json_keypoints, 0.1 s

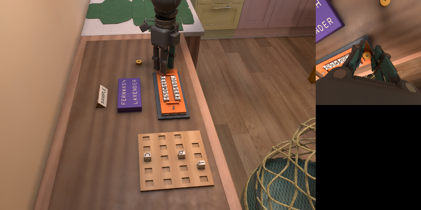R 721 -97 61, 0 1 -100, -48 -88 -1, 27. Camera 630 606 555, 11 -71 -70, -99 -16 1
{"arm": {"points": [721.2, -98.0, 180.8, 732.7, -76.6, 60.9, 709.8, -118.1, 60.6]}}

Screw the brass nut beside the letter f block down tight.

{"arm": {"points": [720.5, -98.5, 180.8, 726.2, -88.6, 61.0, 716.7, -106.7, 60.7]}}
